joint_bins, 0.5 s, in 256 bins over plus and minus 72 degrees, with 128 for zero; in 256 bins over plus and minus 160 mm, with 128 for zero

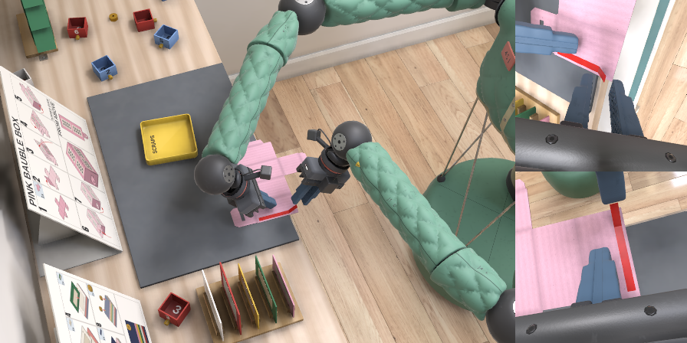R joints 93 7 -99 61 126 -105 56, 821 109 31, -60 0 -80, 0 100 0, 0. L joints 85 46 -84 122 57 -86 -14, 751 133 51, 53 0 -85, -85 0 -53, 20. Torso joints 464. Base. Camera 1112 1063 1534, -16 -57 -81, -96 29 -1

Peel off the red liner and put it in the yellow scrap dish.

128 128 127 128 128 129 127 0 126 128 127 126 125 131 128 45 128 128 128 128
